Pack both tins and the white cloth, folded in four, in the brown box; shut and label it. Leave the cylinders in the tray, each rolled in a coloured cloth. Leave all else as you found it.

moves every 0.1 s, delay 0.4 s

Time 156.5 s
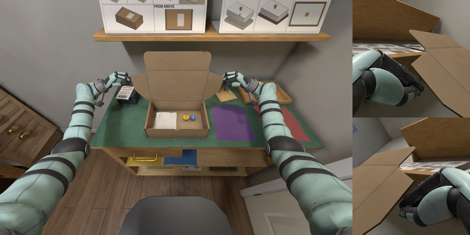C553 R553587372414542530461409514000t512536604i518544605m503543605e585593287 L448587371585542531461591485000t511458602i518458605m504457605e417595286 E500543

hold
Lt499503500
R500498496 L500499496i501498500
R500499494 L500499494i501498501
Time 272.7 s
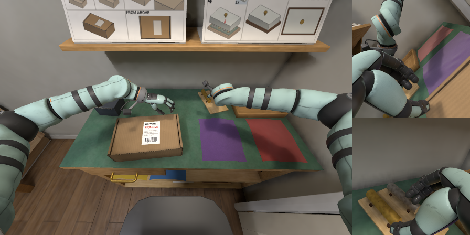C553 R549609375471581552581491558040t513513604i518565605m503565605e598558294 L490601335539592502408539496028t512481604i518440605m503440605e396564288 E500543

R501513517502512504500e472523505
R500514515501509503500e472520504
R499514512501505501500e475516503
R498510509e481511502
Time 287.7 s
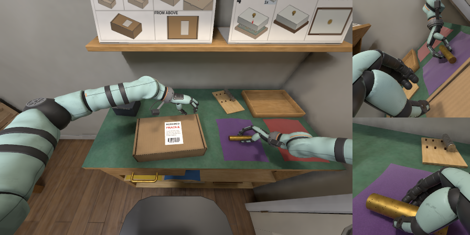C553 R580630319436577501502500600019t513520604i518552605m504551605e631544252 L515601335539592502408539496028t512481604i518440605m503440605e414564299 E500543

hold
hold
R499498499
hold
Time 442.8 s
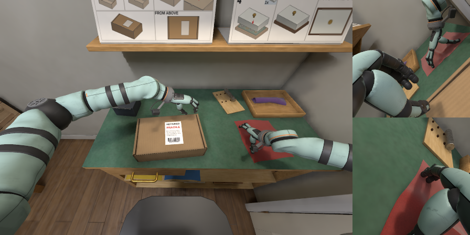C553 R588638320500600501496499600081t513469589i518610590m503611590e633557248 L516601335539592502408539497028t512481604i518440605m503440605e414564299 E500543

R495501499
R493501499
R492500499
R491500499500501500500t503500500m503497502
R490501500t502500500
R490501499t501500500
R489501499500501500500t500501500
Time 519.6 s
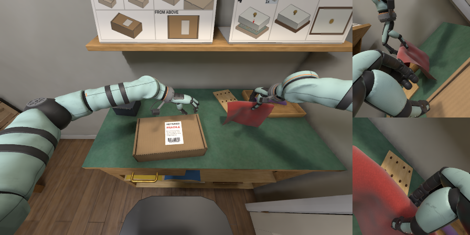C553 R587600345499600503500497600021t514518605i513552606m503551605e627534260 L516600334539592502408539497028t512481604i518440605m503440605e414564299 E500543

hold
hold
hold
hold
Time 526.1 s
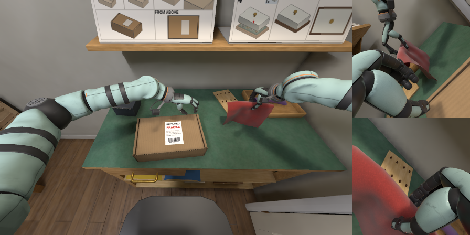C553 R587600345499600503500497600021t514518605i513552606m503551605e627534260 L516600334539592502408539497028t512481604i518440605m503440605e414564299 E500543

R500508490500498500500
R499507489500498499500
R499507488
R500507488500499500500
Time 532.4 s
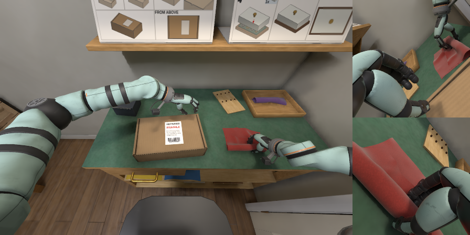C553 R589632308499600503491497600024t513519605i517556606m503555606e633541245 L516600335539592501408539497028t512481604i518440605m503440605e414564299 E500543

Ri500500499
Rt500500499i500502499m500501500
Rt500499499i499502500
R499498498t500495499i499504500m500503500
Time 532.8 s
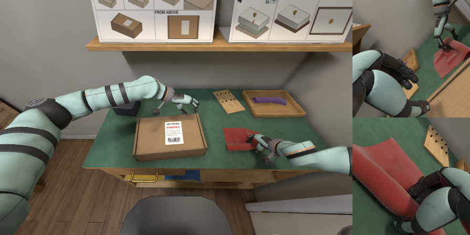C553 R589632308499600503491497600025t512521605i519560605m503559605e633541245 L516600335539592502408539497028t512481604i518440605m503440605e414564299 E500543

Rt500495500i499502501
R499498497t500493501i499504501m500505501
hold
R500498498t500494500i500504500m500505500
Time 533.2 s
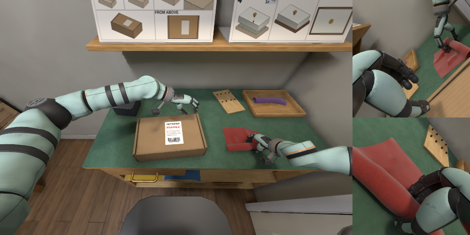C553 R589632308499600503491497600028t512520604i518562605m503561605e633541244 L516600335539592502408539497028t512481604i518440605m503440605e414564299 E500543

R500498498
R499499498
R499499498
hold
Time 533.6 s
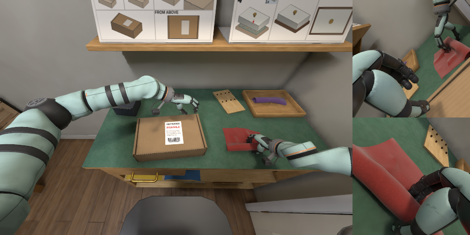C553 R589632307499600503491497600039t512514605i517566606m503565606e633540244 L516600335539592502408539497028t512481604i518440605m503440605e414564299 E500543

hold
R499495499i500501500m500501500
R499490499t501498500i500502500m500502500
R499486499501501500500
R499484498502501500500t500497500i500502500m500502500
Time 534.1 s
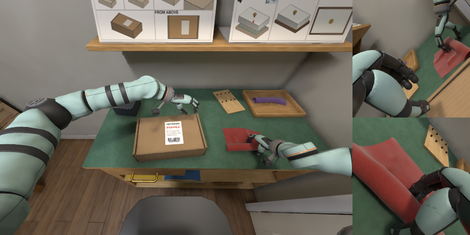C553 R589632307499600503491497600044t512511604i518568605m503568605e633540244 L516600335539592502408539497028t512481604i518440605m503440605e414564299 E500543

R498484497503501500500i500502500m500502500
R498484496504502500500i500502500m500502500
R497486496505502500500t500497500i500503500m500503500
R496487495506502501500i500502500
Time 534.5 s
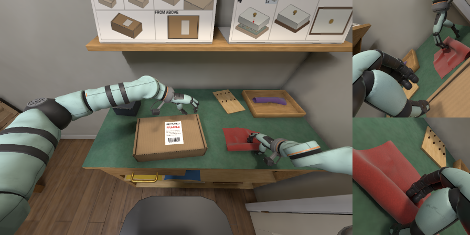C553 R589628307499600504492496600047t513510604i518569605m503569605e633537241 L516600335539592502408539497028t512481604i518440605m503440605e414564299 E500543

R495490495505502501500t500497500i500503500m500503500
R497493496504502500500
R498496498
hold
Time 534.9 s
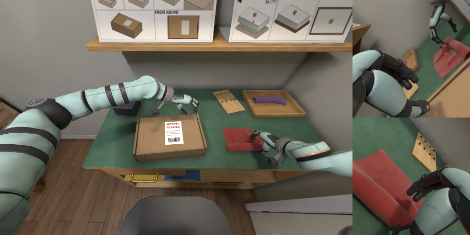C553 R588622306499599511494489599052t512507604i518572605m503572605e633534238 L516600335539592502408539497028t512481604i518440605m503440605e414564299 E500543

R498498499
hold
hold
Rt513506501i500508499m500503501
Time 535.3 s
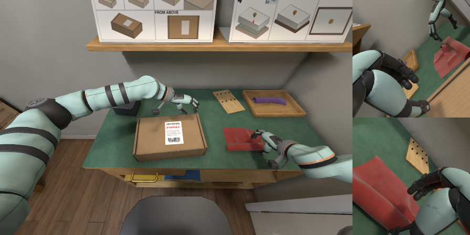C553 R587620305499599516497484599056t512505604i518574605m503574605e633533237 L516600335539592502408539497028t512481604i518440605m503440605e414564299 E500543

Rt537527495i502524494m500514501
Rt547548482i503535486m500532496
Rt534563467i504535480m500548483
Rt504561461i503522485m501540481
Rt489542472i502511491
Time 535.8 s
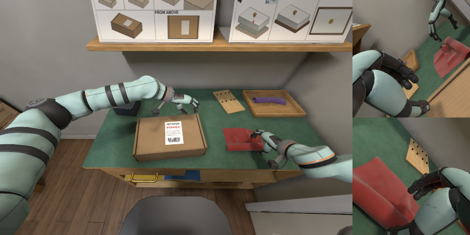C553 R587620305499599515497484599057t525511605i518582604m503578606e633533237 L516600335539592502408539497028t512481604i518440605m503440605e414564299 E500543

Rt486521486i501507493m500508492
Rt494508494m500503496
R500499498t494503499
R500502497503500502500
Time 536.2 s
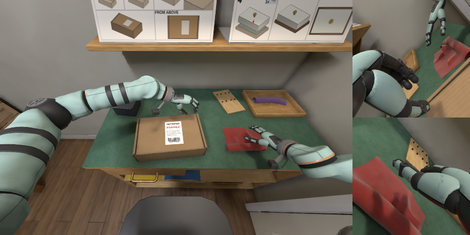C553 R587620305499599515497485599030t557579568i522616586m504626589e633533237 L516600335539592502408539497028t512481604i518440605m503440605e414564299 E500543

R499505495505501505500
R498509493507502508500
R497511491509502510500
R497512490510502510500
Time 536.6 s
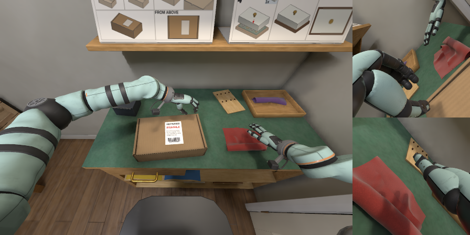C553 R587620305498598517497483598025t548587563i523621581m504628586e633534237 L516600335539592502408539497028t512481604i518440605m503440605e414564299 E500543

R497513490510502510500
R497514491510502510500
R497516492509502510500
R497517492508502509500
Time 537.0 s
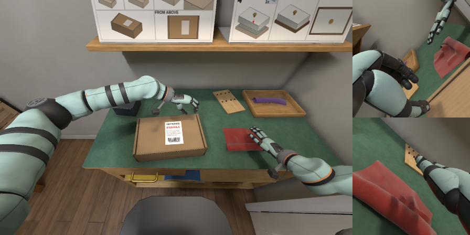C553 R586625302485594530503471596025t546587563i523621581m504629585e634537237 L516600335539592502408539497028t512481604i518440605m503440605e414564299 E500543

R496517493507502508500e502530497
R496518493505501507500e502536482
R498517494504501506500e502535471
R500513496503502503500e500527478
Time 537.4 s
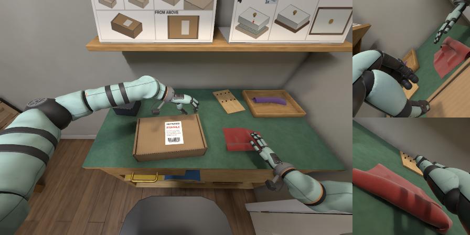C553 R584633299473586543511459590025t546587563i523621581m504629585e635547239 L516600335539592502408539497028t512481604i518440605m503440605e414564299 E500543

R500509497e499515493
R500505499e499508499
R499501500500500500500e500502501
Re500501500
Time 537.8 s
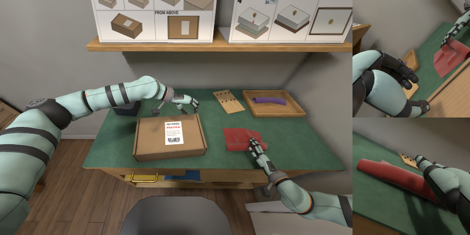C553 R583640297466581549517454587025t546587563i523621581m504629585e635561230 L516601335539592502408539497028t512481604i518440605m503440605e414564300 E500543

hold
hold
hold
hold
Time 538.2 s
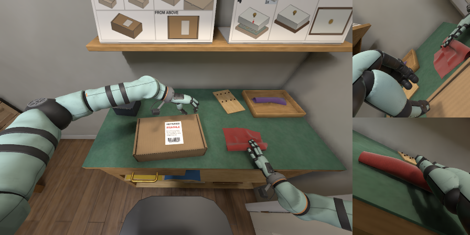C553 R583642297466580549517454587025t546587563i523621581m504629585e635563229 L516600335539592501408539497028t512481604i518440605m503440605e414564299 E500543

R499499499
R499500499
R500501499
R500501499
R499501499
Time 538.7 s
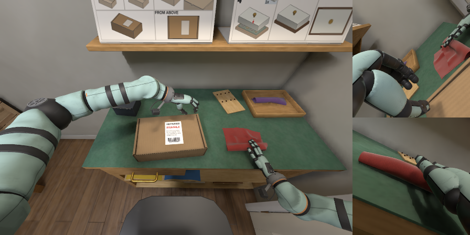C553 R583642297466580549517454587025t546587563i523621581m504629585e635563229 L516600335539592502408539497028t512481604i518440605m503440605e414564299 E500543

R499501499m499499502
R499502499m499498503
Rm498497505
Rm498495507
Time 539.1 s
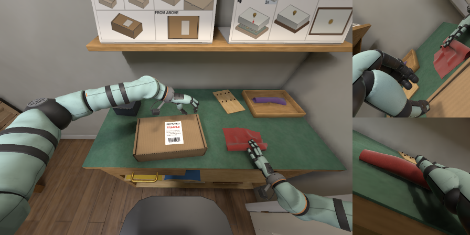C553 R583643297467580549517454587026t546587563i523621581m505630583e635564229 L516600335539592502408539497028t512481604i518440605m503440605e414564299 E500543

R499500499m498494508
R499501499499500501500m497492510
Rm497491510
Rm497491510
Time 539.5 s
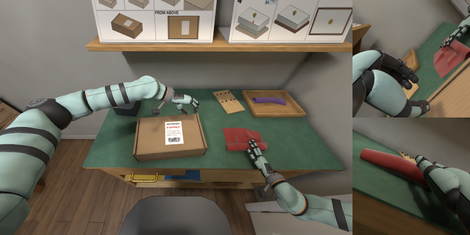C553 R584643297467580550517453587028t546587563i523621581m505634579e635564229 L516600335539592502408539497028t512481604i518440605m503440605e414564300 E500543

R499501499m497491510
Rm496492509
Rm496492509
hold
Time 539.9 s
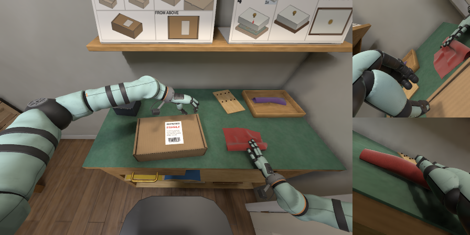C553 R584643297467580550517452586026t546587563i523621581m505631583e635565229 L516600335539592502408539497028t512481604i518440605m503440605e414564300 E500543

R499502501m496491510
R499502505
R499502507m496490510
R499502507m496490510
R499502507
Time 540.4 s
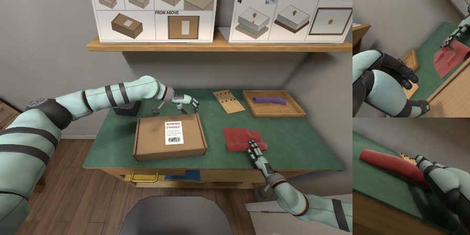C553 R584643297467580550516452586026t546587563i523621581m504630584e635565229 L516600335539592502408539497028t512481604i518440605m503440605e414564300 E500543

R499502507m497492509
R499502507m497492508
R499502507
R499503507
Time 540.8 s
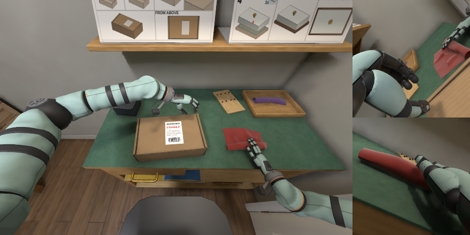C553 R584643301467580551517452586025t546587563i523621581m504628586e635565230 L516600335539592502408539497028t512481604i518440605m503440605e415564300 E500543

R499502507m497494506
R499502507
R499502507m498496505
R499502507m498496504
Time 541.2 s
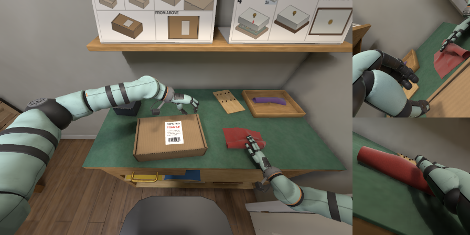C553 R584642304467580551517452586024t546587563i523621581m503627588e635566232 L516600335539592502408539497028t512481604i518440605m503440605e415564300 E500543

R499502507m498496504
R499502507m499495505
R499501507m499497503
R499501507m499498502
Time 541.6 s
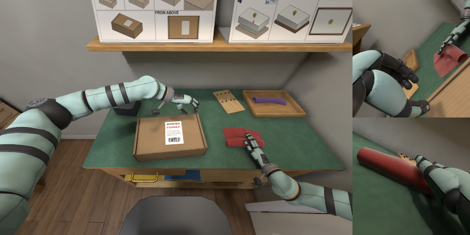C553 R584642307467580550516452586025t546587563i523621581m503627587e635567233 L516600335539592502408539497028t512481604i518440605m503440605e414564300 E500543

R499502507m499499502
R499501507m499500501
R499501507m499499501
R499502508m499499501
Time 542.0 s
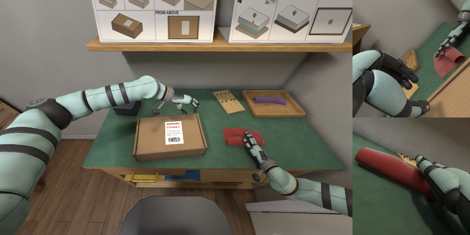C553 R583642311467580550517453587024t546587563i523621581m503626589e634568234 L516600335539592502408539497028t512481604i518440605m503440605e414564300 E500543

R499502508m499498502
R499502508m500497502
R499502507
R499501507
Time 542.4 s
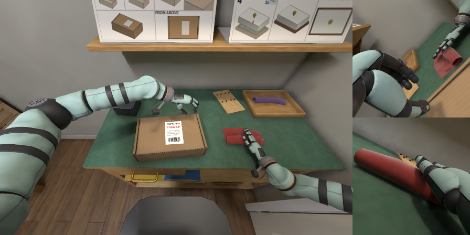C553 R583642314467580550517453587025t546587563i523621581m503628587e634569236 L516600335539592502408539497028t512481604i518440605m503440605e415564300 E500543

R499501507m499502497
R499501504m499503495
R499501501m499504493
Rm499503493
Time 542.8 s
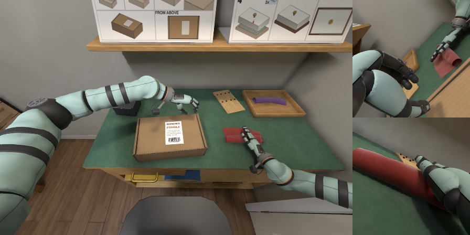C553 R583642318467580550516453587023t546587563i523621581m504625590e633570237 L516600335539592502408539497028t512481604i518440605m503440605e414564300 E500543

Rm499501496
Rm500502496
Rm500500501
Rm501500502
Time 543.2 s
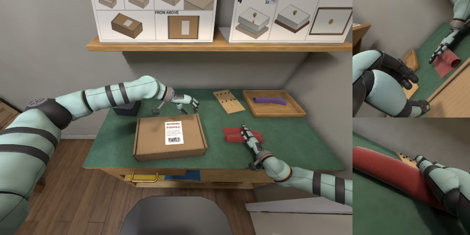C553 R583642319467580549517454587025t546587563i523621581m503628587e633571238 L516600335539592502408539497028t512481604i518440605m503440605e414564299 E500543

hold
Rm501499503
R499500499m500500501
R499501499
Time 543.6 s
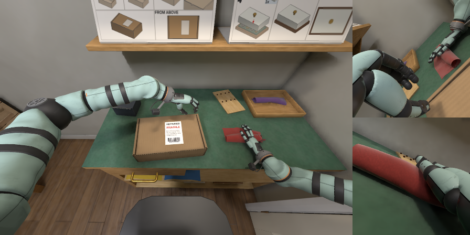C553 R583643319466580549517454587025t546587563i523621581m503629584e633571237 L516600335539592502408539497028t512481604i518440605m503440605e414564299 E500543

R499502499
R499502500
R499501503
R499501506
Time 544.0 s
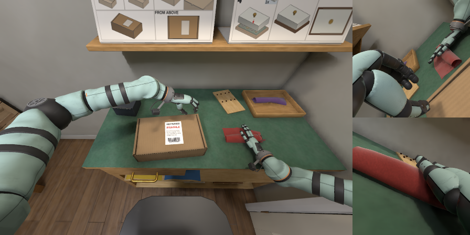C553 R583643319466580549517454587026t546587563i523621581m504629585e633571238 L516600335539592502408539497028t512481604i518440605m503440605e414564299 E500543

R499501507m500498501
R499501507
R499501507
R499501507m499500500
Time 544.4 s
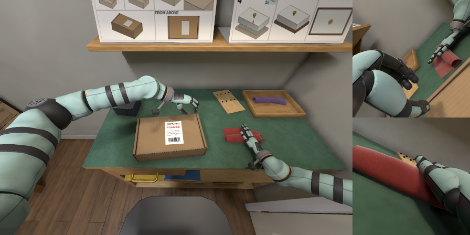C553 R583643321467580549517453587026t546587563i523621581m504630585e633571239 L516600335539592502408539497028t512481604i518440605m503440605e414564300 E500543

R499501507m499500501
R499501507
R499502507t500501499m500500501
R499502507
